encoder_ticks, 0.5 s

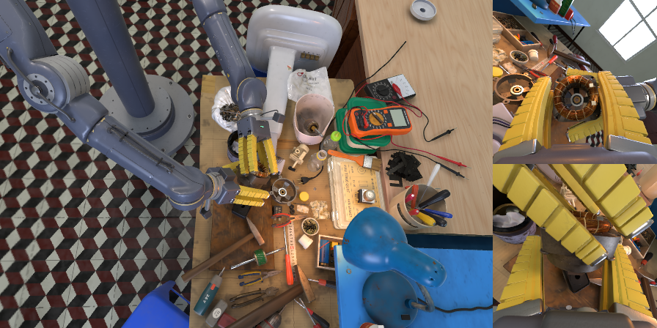R joints 49 13 -48 30 113 -55 -88, 782 -131 102, 37 66 -65, 93 -25 28, 103. L joints 37 -8 -28 35 -65 23 -74, 792 -111 159, 72 -66 -19, -37 -61 70, 76. Camera 894 -395 952, -17 33 -93, 78 62 7
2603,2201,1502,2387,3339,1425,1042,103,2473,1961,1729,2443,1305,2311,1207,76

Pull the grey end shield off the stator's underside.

2607,2194,1503,2374,3340,1421,1040,66,2472,1963,1725,2448,1304,2309,1216,66
